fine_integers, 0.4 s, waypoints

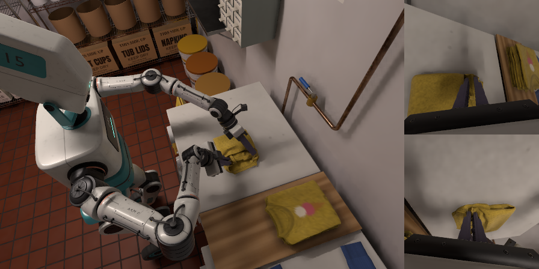R 520 -180 23, 54 14 -83, 10 97 23, 6. L 642 -177 21, 36 -49 -80, -1 -86 52, 14. Base. Camera 333 -638 947, 13 57 -82, 92 -37 -11
52045,-17975,2321,2184,25592,2578,617,64177,-17716,2133,25573,1125,4767,1443,0,0,0

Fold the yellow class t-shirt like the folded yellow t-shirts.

51942,-18241,2765,2196,25615,2582,2217,64162,-17821,2433,25567,1128,4766,1953,-9,2,-2
